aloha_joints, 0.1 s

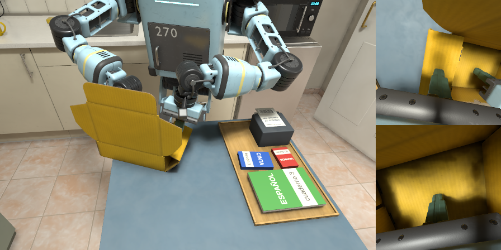R joints 92 18 -106 89 75 -62 77, 478 -39 16, 14 11 -98, -1 -99 -12, 0. L joints 79 32 -74 100 68 -86 62, 482 116 96, 13 -12 -98, -4 -99 12, 0. Torso joints 502. Base. Camera 1023 279 612, -74 -18 -64, -26 97 3
[1.371, 0.559, -1.297, 1.737, 1.185, -1.506, 1.076, 0.00, 1.609, 0.321, -1.855, 1.547, 1.306, -1.087, 1.336, 0.00, 0.502, 0.000, 0.000, 0.000]

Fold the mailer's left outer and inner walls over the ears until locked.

[1.411, 0.459, -1.353, 1.712, 1.105, -1.595, 1.165, 0.23, 1.594, 0.313, -1.865, 1.533, 1.294, -1.076, 1.337, 0.00, 0.501, 0.000, 0.000, 0.000]
